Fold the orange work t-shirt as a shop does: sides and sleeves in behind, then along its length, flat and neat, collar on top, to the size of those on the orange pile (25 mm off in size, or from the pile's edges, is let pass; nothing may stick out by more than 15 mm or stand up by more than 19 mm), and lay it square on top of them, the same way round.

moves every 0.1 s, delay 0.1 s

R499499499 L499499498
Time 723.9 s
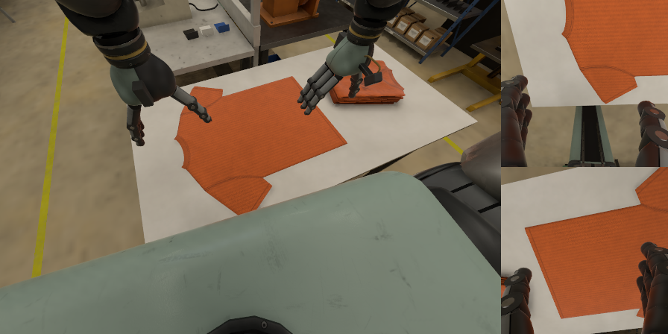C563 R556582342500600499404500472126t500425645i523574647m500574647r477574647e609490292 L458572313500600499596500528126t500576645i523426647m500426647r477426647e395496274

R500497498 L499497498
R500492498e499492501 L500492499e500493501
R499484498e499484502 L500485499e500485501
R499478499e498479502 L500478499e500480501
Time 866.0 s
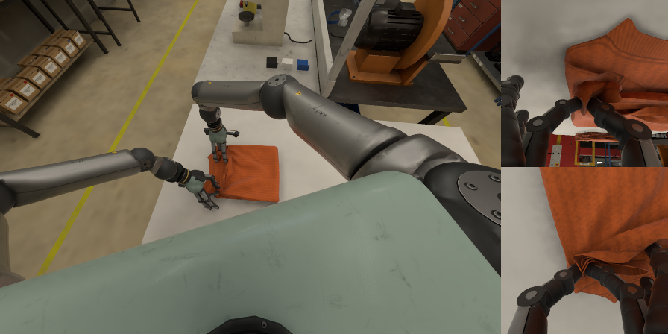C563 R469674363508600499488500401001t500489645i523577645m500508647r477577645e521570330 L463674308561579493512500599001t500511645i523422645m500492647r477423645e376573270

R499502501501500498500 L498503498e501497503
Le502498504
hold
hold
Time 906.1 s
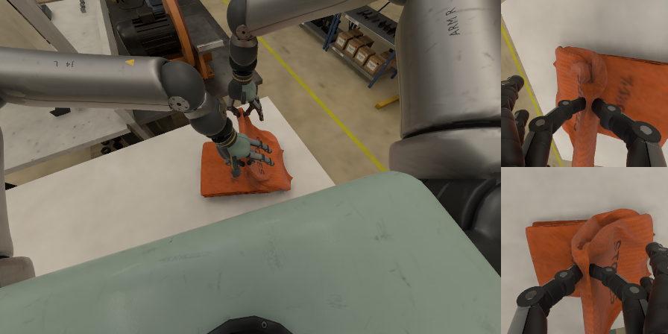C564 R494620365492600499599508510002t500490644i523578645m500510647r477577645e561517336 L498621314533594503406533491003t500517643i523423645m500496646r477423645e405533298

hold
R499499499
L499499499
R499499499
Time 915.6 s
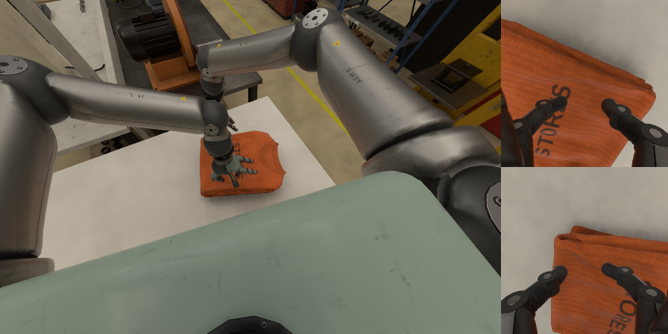C564 R462648367479597491590522537040t500470645i523602629m500528647r477602629e537545339 L484648313498600498408498462041t500530645i523402633m500471647r477398629e423545306

R512499506499496503500 L530499503498496504500e544488508
R511499505499496503500 L527499503499496504500e542489505
R510500504499497502500 L523499503500497504500
R505499503 L514499501i500496496
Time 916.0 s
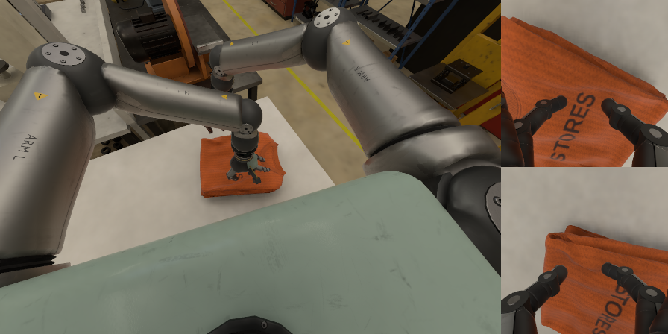C564 R466648370476596488587527542040t500470645i523602629m500528647r477602629e541545339 L495649315492600496410491457041t500530645i523402633m500471647r477398629e437543308

R501499500500499501500
L498499499500500500500
hold
L500499499i500496496
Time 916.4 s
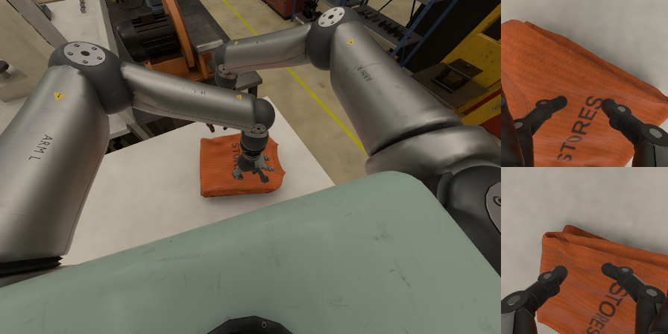C564 R468648371475596487586528543040t500470645i523602629m500528647r477602629e542545340 L498649316490599495411489456041t500530645i523402633m500471647r477398629e442543308

hold
hold
L499500499
L498500499i500496496
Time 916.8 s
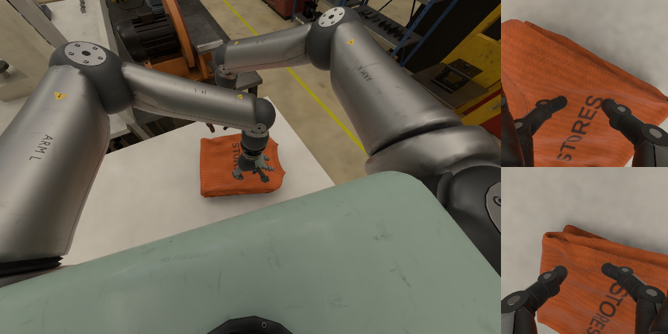C564 R468648371475596487586528543040t500470645i523602629m500528647r477602629e542545340 L498649316490599495411489456041t500530645i523402633m500471647r477398629e442543308

hold
hold
hold
Li500496496 B500500496
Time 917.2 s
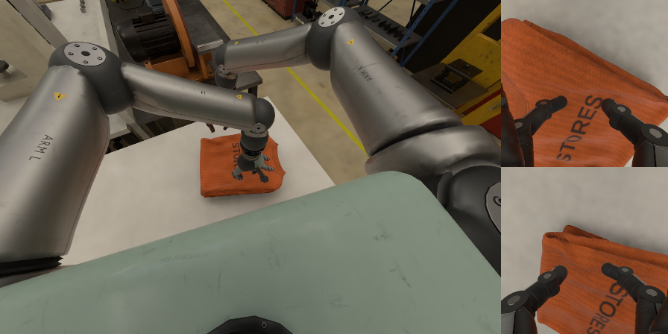C564 R468648371475596488586528543040t500470645i523602629m500528647r477602629e542545340 L498649316490599495411489456041t500530645i523403634m500471647r477398629e442543308

B500500484
B500500468
B500500453
Li500496497 B500500442
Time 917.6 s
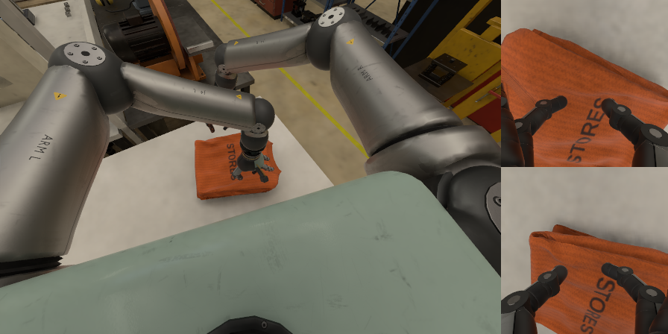C564 R468648371475596488586528543040t500470645i523602629m500528647r477602629e541545340 L498649316491599495411490456041t500530645i523403634m500471647r477398629e441543307

B500500435
B500500433
Li500496496 B500500436
B500500445
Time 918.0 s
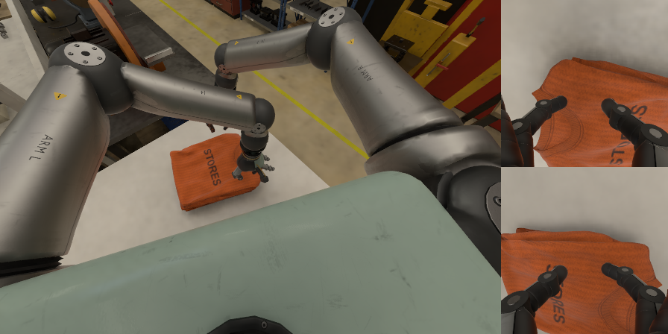C564 R468648371475596487586528543040t500470645i523602629m500528647r477602629e539545340 L498649316490599495411489456041t500530645i523401632m500471647r477398629e439543306

Li500496497 B500500457
Li500498498 B500500472
Li500496497
hold
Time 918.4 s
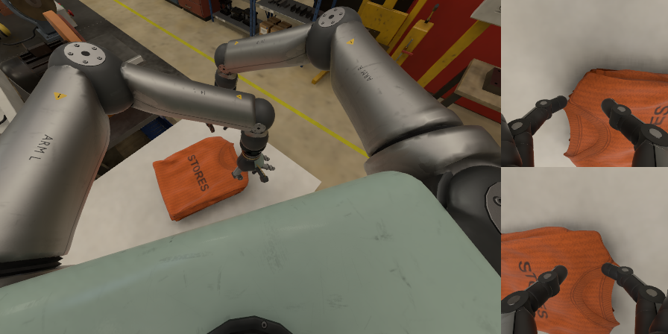C564 R467648371474596487586528543040t500470645i523602629m500528647r477602629e542545340 L498649316490599495411489456041t500530645i523398630m500471647r477398629e441543308

Li500499499
hold
Li500499499
hold
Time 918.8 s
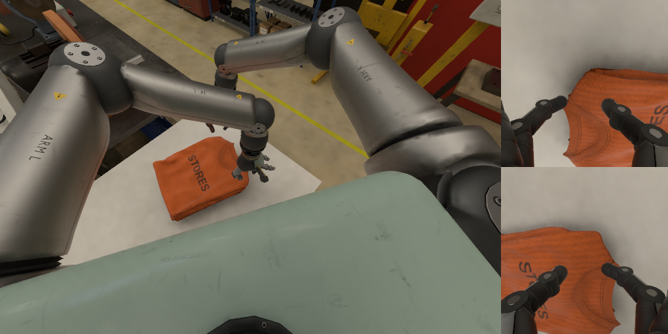C564 R468648371475596487586528543040t500470645i523602629m500528647r477602629e543545340 L498649316490599495411489456041t500530645i523399631m500471647r477398629e442543308

hold
hold
hold
R500502499 L500502499
R502506499 L501506500500500501500
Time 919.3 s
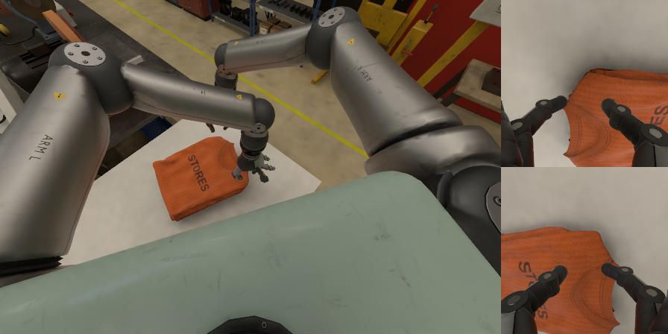C564 R468648371475596488586528543040t500470645i523602629m500528647r477602629e543545340 L498649316490599495411489456041t500530645i523399631m500471647r477398629e442543308

R503509499501500499500 L501508501
R503509500 L501509500499500501500
R501510500501500499500 L501510500499500501500
R501511499 L501511500499500501500
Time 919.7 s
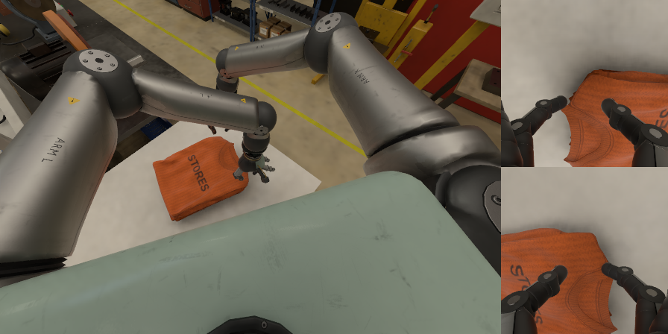C564 R469652371476596488586527543040t500470645i523602629m500528647r477602629e542547340 L499653316489599494411487456041t500530645i523399631m500471647r477398629e444545308

R501512499500500499500 L500511501500500501500
R501512499501500498500 L500511500500500502500
R501512499 L500511499
R501513499 L500511499500499501500
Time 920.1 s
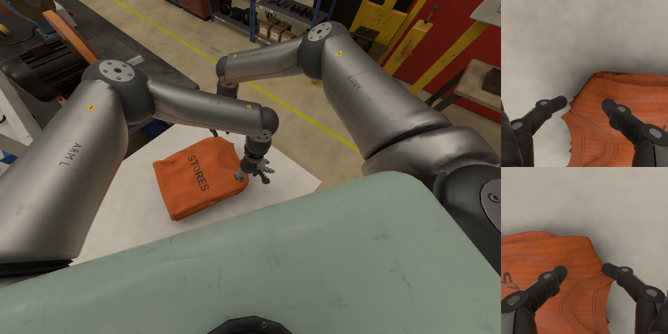C564 R469658371478597489586525544040t500470645i523602629m500528647r477602629e540550339 L499658317486599493412485456041t500530645i523399631m500471647r477398629e448549308

R500512499500500499500 L500511499
R499511499 L499511499500500500500
R499511498 L499511499
R500510498 L500510498
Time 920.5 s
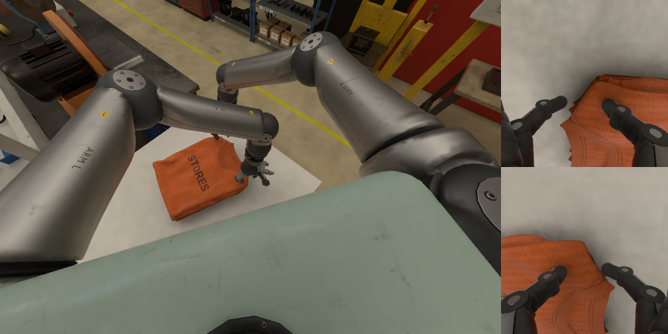C564 R469664372479597489587524544040t500470645i523602629m500528647r477602629e537554338 L499663317486599493412484455041t500530645i523399631m500471647r477398629e449552308

R500508498 L500508499
R501508498 L500507499
R500505499
hold
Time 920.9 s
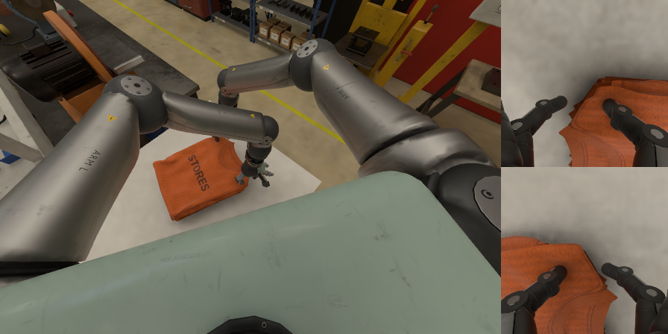C563 R469667372478597489587525544041t500469645i523602629m500528647r477602629e536557339 L499666317485599493412483455042t500531644i523399631m500471647r477398629e451555308

R500503499 Lt500498501
hold
Rt500502500
hold
Rm500499500 Lt500499501m500501500
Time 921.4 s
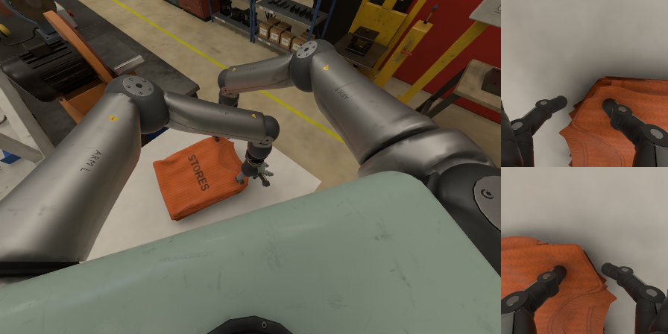C563 R469667372478597489586525544041t500469645i523602629m500528647r477602629e536557339 L499666318484599493412483456042t500531645i523399631m500471647r477398629e451555308

R499501498502500497500t500505500m500496500 L498504498501500496500t500500501m500505500
R497499497503500494500m500495500 L496502497502500494500t500501500
R496498496504500492500t500501500m500495500 L495500497503500494500m500505500
R496497496504500491500t500499500m500495500 L494499496503500494500m500505500
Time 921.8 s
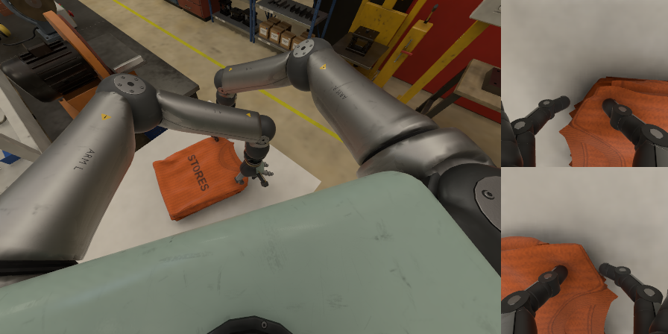C563 R468666372483598492588519545035t500471645i523602629m500524647r477602629e532556338 L498665317489599494411488455036t500530644i523399631m500476647r477398629e446554308

R496497496504501492500m500495500 L495498496503500494500t500501501m500505500e478497500
R496497496504500492500m500495500 L494497496503500494500t500502501m500505500e479495500
R496497496503500494500m500495500 L495498497503500495500m500505500
R495499496m500495500 L496499497m500505500
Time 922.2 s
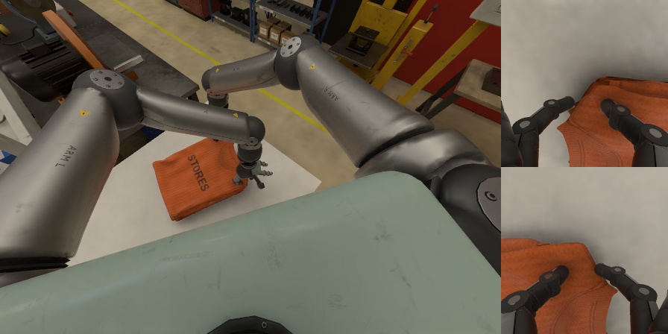C564 R468665371493600496589508545029t500472645i523602629m500519647r477602629e527554336 L497664316496600498411495455030t500529644i523399631m500481647r477398629e440553308

R496500497m500495500 L496500497m500505500
R497499496m500495500 L496500497m500505500
R498499496m500495500 L496500497m500505500
R497500497m500495500 L496500497m500505500
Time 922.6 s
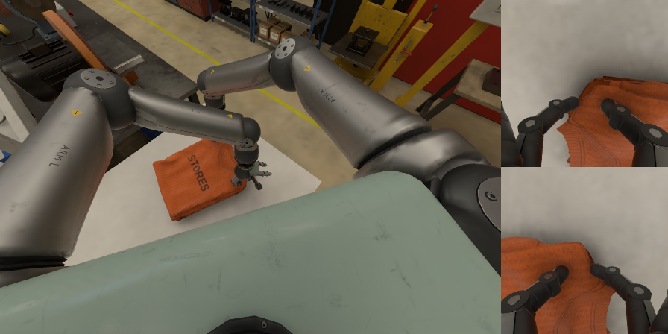C564 R466665370494600497589507545024t500472645i523602629m500514647r477602629e524554335 L496664315497600499411497455024t500529644i523399631m500487647r477398629e437552308

R497500497m500495500 Lm500505500
R498499497m500495500 L497500498m500505500
Rm500495500 Lm500505500
Rm500495500 Lm500506500
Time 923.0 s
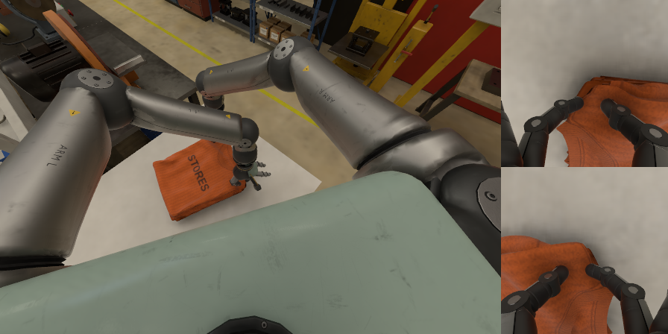C564 R465665370494600497589507545018t500471645i523602629m500507647r477602629e524554334 L495664315497600499411497455018t500529644i523399631m500493647r477398629e436552308

Rm500494500 Lm500506500
Rm500494499 Lm500506500
Rt500505499i500500501m500493496r500499501 Lt500496500i500499499m500506497r500501501
Rt500512497i500498502m500485491r500495504 Lt500500501m500502500r500499500
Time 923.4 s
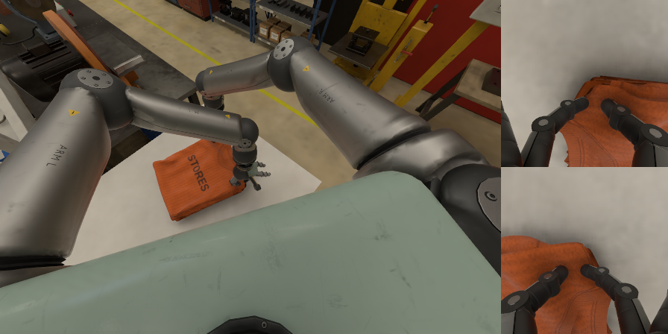C564 R465665370494600497589507545011t500472645i523603629m500501646r477602629e524554334 L495664315497600499411497455011t500528644i523399631m500500647r477398629e436552308

Rt500517495i500494505m500480487r500494505 Lt500497500
R500500499i500494505r500494505 Lt500496500i500498498m500499501
Rt500511497i500494505m500488494r500494505
Rt500497502i500504496m500510506r500505495 Lt500496501
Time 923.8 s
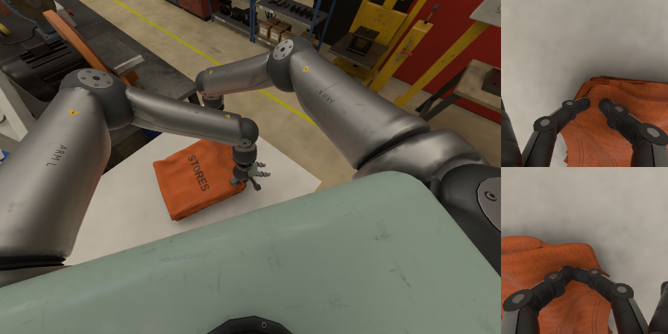C563 R465665369494600497589507545000t500479643i523597633m500492640r477597634e524554334 L495664315497600499411497455008t500526645i523400631m500500647r477397629e436552308

Rt500500502i500506495m500508506r500507494 Lt500496500
Rt500502502 Lt500496500
Rt500503501 Lt500495500
Rt500504501 Lt500495500
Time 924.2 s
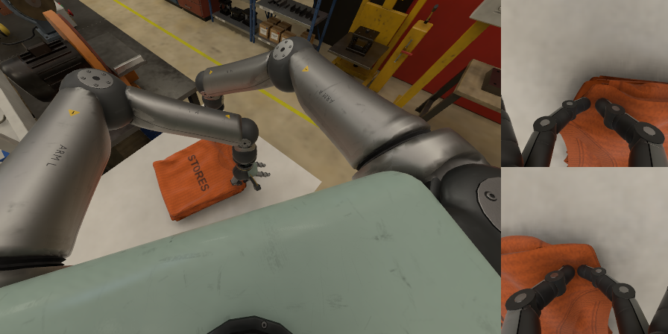C563 R465665370494600497589507545002t500480645i523603629m500499646r477602629e524554334 L495664315497600499411497455004t500522645i523400631m500500647r477397629e436552308

Rt500505500 Lt500495500
Rt500506499 Lt500495500
Rt500506499 Lt500495500
Rt500506499 Lt500495500
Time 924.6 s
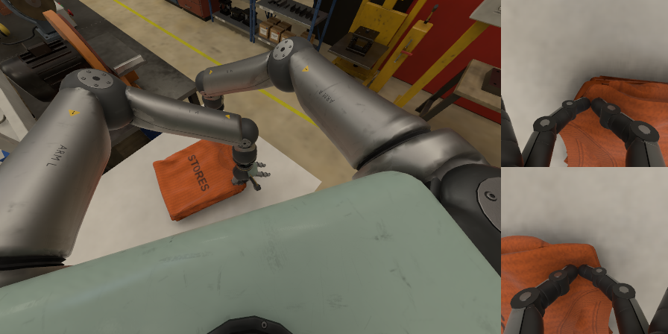C563 R465665370494600497589507545000t500483645i523603629m500500647r477603629e524554334 L495664315497600499411497455000t500516645i523400631m500500647r477397629e436552308

Lt500495500
Rt500505500 Lt500495500
Rt500505500 Lt500494500
Rt500506500 Lt500494499
Rt500507499 Lt500493499
R501499499t500505499m500505499 L500499499t500496499i500497497m500496499
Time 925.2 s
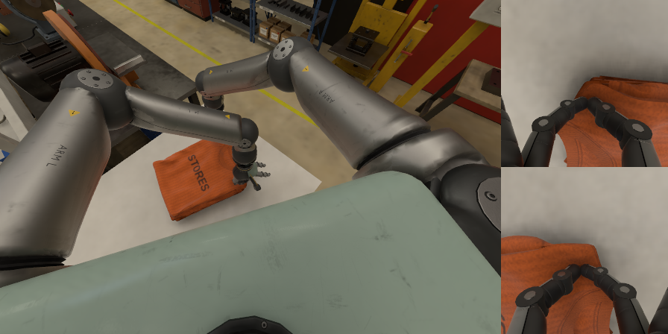C563 R465665370494600497589507545000t500487646i523603629m500502647r477603629e524554334 L495664315497600499411497455000t500512646i523400631m500497648r477397629e436552308

R502498499500500501500t500501498m500508499 L500498499499500501500t500500499m500493499
R502497499t500496498m500511499 L500496499499500502500t500505499m500491499
R501495499499500502500t500490499m500512500 L501495499499500503500t500509499i500496497m500489499
R501494499t500488500m500512500 L501495499499500503500t500512500m500488500
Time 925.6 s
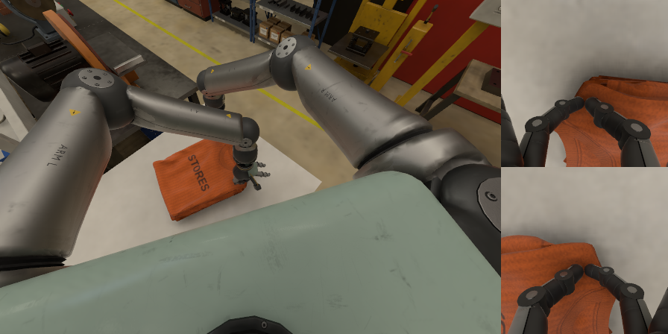C564 R466664369493600497589508545005t500488645i523603629m500511646r477603629e526553335 L495663315495600498411495455005t500512645i523400632m500489647r477397629e438551308

R502495499499500502500 L501496499499500503500i500498498
R501496499499500502500 L500497499499500503500
R502497500499500502500 L501497500498499503500
R502498500499500502500t500499500 L500498500498499503500
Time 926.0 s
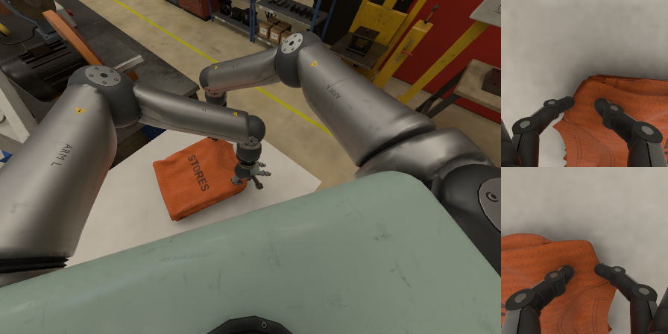C564 R466663370490599495589511545024t500478645i523603629m500520647r477603629e528553336 L495662315491600496411490456024t500521645i523397629m500480647r477397629e441551308

R502498500499500502500 L501499499499500503500
R503499500499500502500 L501500499499500503500
R503500500499500502500 L500500499498500503500
R503502500499500502500 L500501499498500503500
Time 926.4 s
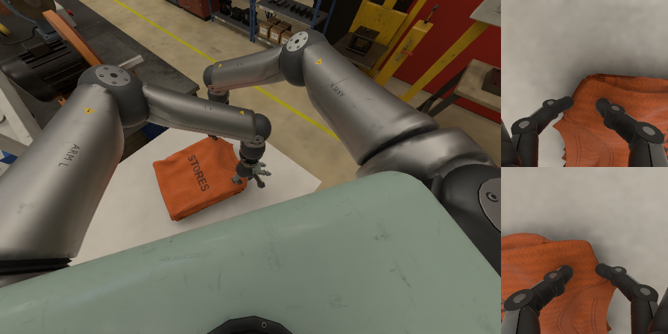C564 R467662370487599494588514544026t500477645i523603629m500521647r477603629e530552337 L495662315487599494412485455026t500522645i523398629m500479647r477397629e445551308

R502503500499500502500 L501502499499500503500
R502503499499500502500 L501503499499500503500
R501503499 L500504499
R500504499 L499505499500500501500
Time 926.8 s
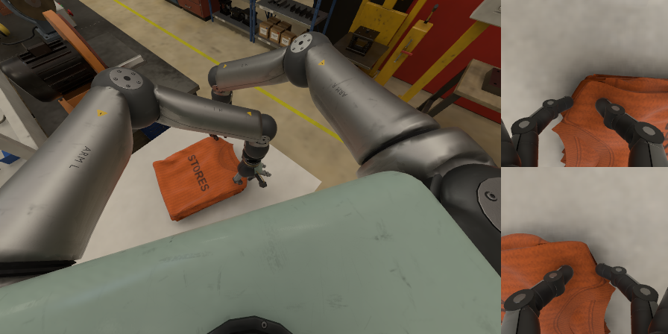C564 R468664371484598492588518544026t500477645i523603629m500521647r477603629e533554337 L496663315482598491413480455026t500522645i523398629m500479647r477397629e449552308

R499504498 L499506498
R500503498 L500505499
L500503499
R500500499
